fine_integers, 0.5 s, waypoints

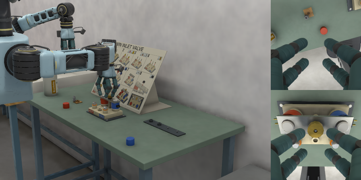R 497 62 875, -9 -1 -100, 16 -99 0, 30, tips 19 -23 131, 19 23 131, -19 22 131, -19 -22 131. L 402 284 1033, 0 0 -100, -17 -99 0, 24, tips 19 20 131, 19 -20 131, -19 -19 131, -19 19 131. Base. Camera -226 -1439 1354, 49 83 -27, 86 -51 -1
49679,6247,87510,31232,2448,-1407,3018,1878,-2307,13060,1857,2332,13093,-1857,2233,13071,-1857,-2238,13072,40172,28410,103300,31277,-2687,26,2369,1857,1985,13103,1857,-2004,13124,-1857,-1946,13124,-1857,1915,13125,0,0,0

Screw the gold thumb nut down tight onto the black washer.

49692,6223,89772,31215,2586,-1403,3061,1885,-2295,13062,1857,2412,13093,-1857,2252,13050,-1857,-2291,13047,40153,28407,103306,31341,-2691,-68,2391,1857,1999,13179,1857,-1917,13117,-1857,-1911,13139,-1857,1948,13134,-3,1,1
